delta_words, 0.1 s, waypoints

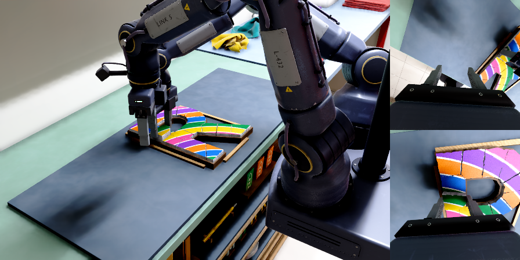R -103 616 1012, 0 100 0, 56 0 83, 55. L -110 487 787, 0 100 0, 11 0 99, 64. Base. Camera 675, 0 52 85, 100 1 0

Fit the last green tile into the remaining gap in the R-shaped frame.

R down 8 tipaway 0 close 4 L right 0 cw 1 B500501500
